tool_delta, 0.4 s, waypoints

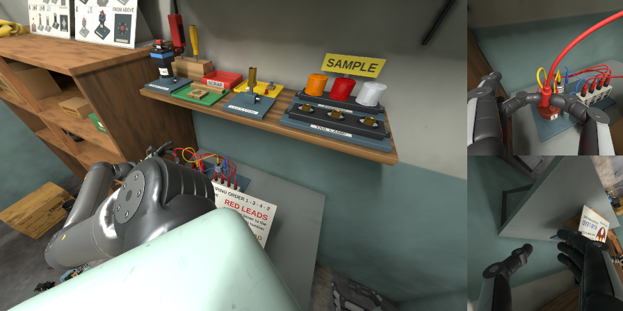R 323 618 85, -28 67 69, -95 -8 -30, 40, tips 0 -30 145, 23 28 147, 0 28 147, -23 28 147. L -280 569 603, 73 23 65, 62 18 -76, 8, tips 0 14 128, 23 -77 146, 0 -12 131, -23 -77 146. Base. Head 61 43. Camera 811, 0 68 73, 100 0 0

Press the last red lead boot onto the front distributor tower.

R500499500500500499499t500500500i500500500m500501500r500500500 L434503520500498480492t500491494i500499499m500514492r500500500 B500500500 E499500
